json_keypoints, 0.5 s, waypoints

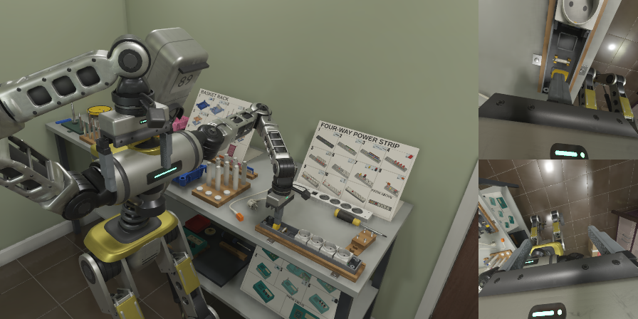R 282 -192 471, 0 0 -100, 0 -100 0, 110. L 262 364 54, 0 0 -100, 3 -100 0, 0. Base. Camera 775 -522 793, -55 70 -45, 77 64 5
{"right": {"points": [282.3, -192.3, 591.1, 282.3, -127.2, 471.1, 282.4, -257.2, 471.1]}, "left": {"points": [262.4, 364.2, 173.9, 262.8, 354.4, 53.9, 262.1, 374.4, 53.9]}, "base": [0.0, 0.0, 0.000]}

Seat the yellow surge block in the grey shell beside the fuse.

{"right": {"points": [282.2, -192.1, 591.1, 282.3, -127.2, 471.1, 282.4, -257.2, 471.1]}, "left": {"points": [266.3, 365.7, 184.5, 266.6, 343.3, 64.6, 255.7, 386.0, 64.7]}, "base": [0.2, 0.0, 0.000]}
